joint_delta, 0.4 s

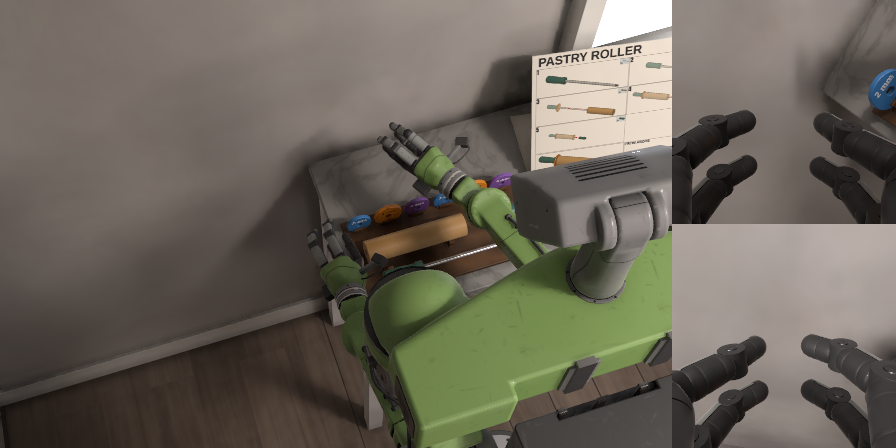R joints -16 -3 15 78 79 -14 88, 656 21 219, 88 46 -5, 11 -31 -94, 23, tips 18 -19 146, 18 20 147, -18 20 147, -18 -20 147. L joints 4 -62 63 74 97 -8 -66, 501 200 172, 97 -4 -24, -24 -48 -85, 39, tips 18 28 146, 18 -28 147, -18 -28 147, -18 28 147. Torso joints 828. Base. Camera -333 400 1710, 48 -12 -87, -30 -95 -3

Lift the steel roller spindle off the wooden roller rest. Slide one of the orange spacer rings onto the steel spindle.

R567542429525590250317501t500500500i500500500m500500500r500500500 L467438624433048409938501i500500500m500500500r500500500
